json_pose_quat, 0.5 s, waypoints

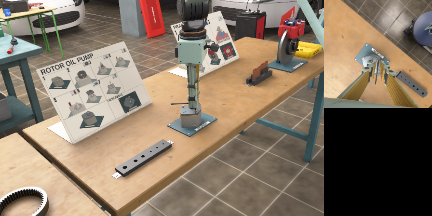R 752 -387 117, 0 0 -100, -52 85 0, 16. Base. Camera 60 378 644, 66 -58 -47, -68 -73 -6
{"arm": {"position": [0.752, -0.387, 0.117], "rotation": [0.000, -0.272, 0.962, 0.001], "gripper": 0.016}, "base": [0.000, 0.000, 0.000]}

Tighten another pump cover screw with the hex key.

{"arm": {"position": [0.753, -0.384, 0.128], "rotation": [0.001, -0.272, 0.962, 0.001], "gripper": 0.015}}
